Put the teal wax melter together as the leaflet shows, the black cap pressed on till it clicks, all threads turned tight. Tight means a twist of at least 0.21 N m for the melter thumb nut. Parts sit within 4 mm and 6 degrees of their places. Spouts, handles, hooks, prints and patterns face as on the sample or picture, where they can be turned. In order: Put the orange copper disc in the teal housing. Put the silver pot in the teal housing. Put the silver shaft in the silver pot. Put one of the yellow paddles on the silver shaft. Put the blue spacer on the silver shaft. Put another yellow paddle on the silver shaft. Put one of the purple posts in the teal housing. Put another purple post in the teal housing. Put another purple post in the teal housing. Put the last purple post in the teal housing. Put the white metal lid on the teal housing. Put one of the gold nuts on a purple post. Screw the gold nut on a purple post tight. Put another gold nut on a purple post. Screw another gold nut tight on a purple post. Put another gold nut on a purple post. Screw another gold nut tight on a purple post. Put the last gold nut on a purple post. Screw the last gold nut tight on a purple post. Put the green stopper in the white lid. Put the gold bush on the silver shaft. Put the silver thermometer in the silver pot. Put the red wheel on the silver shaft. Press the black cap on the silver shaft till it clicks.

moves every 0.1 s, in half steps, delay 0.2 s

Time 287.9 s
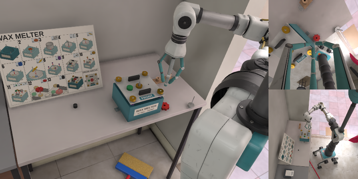C539 R558652450499600500572500431018t500485700i513508700m487508700e647582443

R623536507e592488399
R618538506
R600542505
R577540504
R546528502
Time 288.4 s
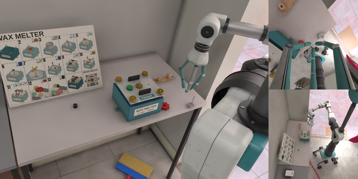C539 R584660452500600499572500431018t500485700i513508700m487508700e668579423

hold
R506504498
hold
hold
hold
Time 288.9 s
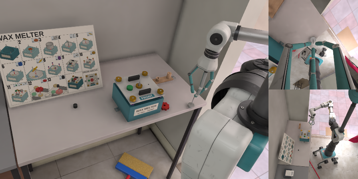C539 R594666453500600499572500431018t500485700i513508700m487508700e674577415

R499520498
R499542498
R500556500
R500554500
R500536500
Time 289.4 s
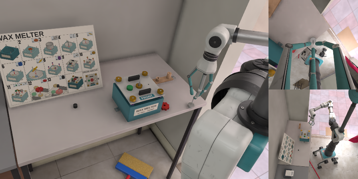C539 R594670453500600499572499431018t500485700i513508700m487508700e673577416

R500518497
R500504497
Rt500504500i497498500m503498500
Rt500506500i495497500m505497500
Rt500506500i495497500m505497500
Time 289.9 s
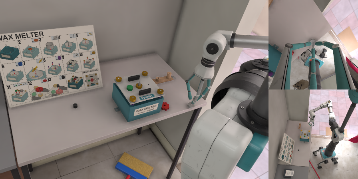C539 R594676453500600499572500431018t500485700i513508700m487508700e672577418

Rt500506500i495497500m505497500
Rt500506500i495497500m505497500
Rt500506500i495497500m505497500
Rt500503498i496498498m504498498
Rt500507496i491495495m509495495
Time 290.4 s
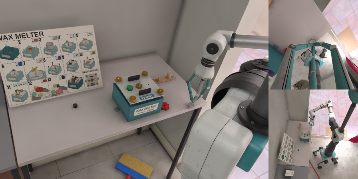C539 R594676453500600499572500431001t500494700i507504700m493504700e672577418

Ri490494495m510494495
Ri491495496
Rt500506498m509495496
hold
hold
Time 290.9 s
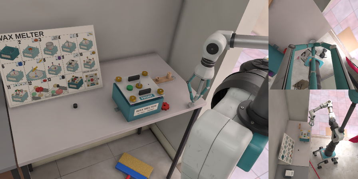C539 R594676453500600499572500431000t500495699i506503699m494503699e672577418

R489472495497498500500e501506502
R476446490494496499500e494510509
R451420484492492499500
R434408476489490498500
R416402472488488497500
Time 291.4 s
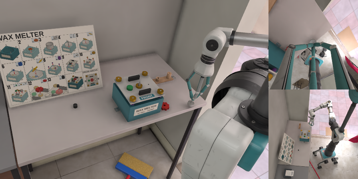C539 R592671452500600498573498432000t500495699i506503699m494503699e672578418

R409402470486488498500
R402404467486488498500
R399408467486488498500
R395416465486488498500
R389426462484490499500
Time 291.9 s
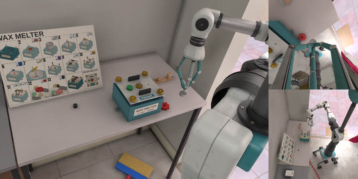C539 R575652446502599489578491439000t500495699i506503699m494503699e661580431

R382446459486490501500
R375466457486490501500e383502570
R371482455486488501500
R371492455486488501500
R371496455486488501500
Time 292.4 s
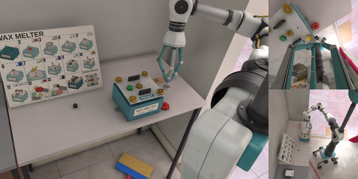C539 R551640438504598479583485446000t500495699i506503699m494503699e638582449

R370498456486490501500
R368500454487490502500
R368504454487490502500e369510520
R371512455487490502500
R375524457487490502500
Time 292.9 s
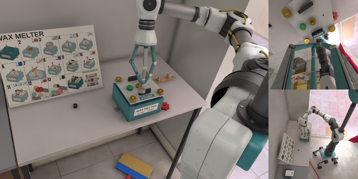C539 R527640430506595470587480454000t500495699i506503699m494503699e609584459

R385548460485490503500
R397572463485490503500
R411592468485490503500
R417602471486490505500
R424608473486490505500
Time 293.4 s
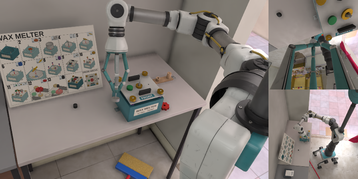C539 R499648420509591459590476465000t500495699i506503699m494503699e583589460

R428608476488490504500t500505498i490496496
R443598479490492503500
R459582485492494503500
R478556494
R489534505
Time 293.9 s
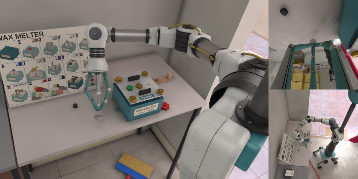C539 R485670415511587451593474474000t500495699i505504699m494503699e567602455

R494520519
R493514532
R493514535
R495518534
R494522526
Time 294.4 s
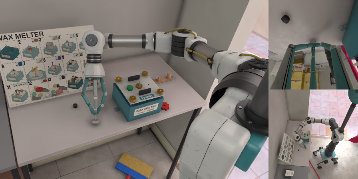C539 R482677419510586450593475475000t500495699i505504699m494503699e564606453

R495524521
R496524515
R498522511i494494497m505497498
R497514507t500506498i494494497m506497498
R500510503
